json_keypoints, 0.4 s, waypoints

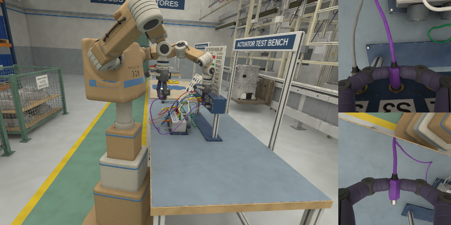R 269 -192 321, 0 0 -100, -50 86 0, 9, tips 0 -13 129, 0 12 130. L 493 170 211, -2 0 -100, -24 97 0, 9, tips 0 13 129, 0 -13 130. Base. Camera 429 -1052 550, -13 94 -32, 99 15 5
{"right": {"points": [269.3, -191.8, 440.8, 276.6, -204.4, 320.9, 262.2, -179.7, 320.8], "thumb": [0.0, -12.8, 128.6], "index": [0.0, 12.3, 129.8]}, "left": {"points": [494.9, 170.4, 331.2, 489.0, 184.4, 211.2, 496.1, 156.1, 211.1], "thumb": [0.0, 13.1, 129.0], "index": [0.0, -12.6, 129.7]}, "base": [0.0, 0.0, 0.000]}

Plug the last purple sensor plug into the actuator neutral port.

{"right": {"points": [271.0, -191.2, 440.6, 275.7, -200.0, 320.7, 265.7, -182.8, 320.7], "thumb": [0.0, 0.8, 119.7], "index": [0.0, -9.0, 116.1]}, "left": {"points": [503.2, 173.3, 333.0, 499.1, 182.8, 213.1, 504.0, 163.4, 213.0], "thumb": [0.0, -1.1, 118.7], "index": [0.0, 8.1, 117.9]}, "base": [0.2, -0.6, -0.001]}
